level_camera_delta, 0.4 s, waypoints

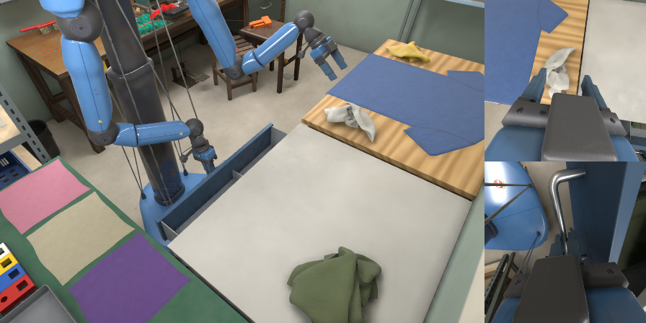R -163 991 890, 21 96 -18, 74 -28 -61, 12. L 345 639 1080, 60 70 -38, -62 12 -77, 70. Base. Camera 1047, -2 72 69, 100 3 0

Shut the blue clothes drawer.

R565501446477500472488 L502501498500500500500 B500500500
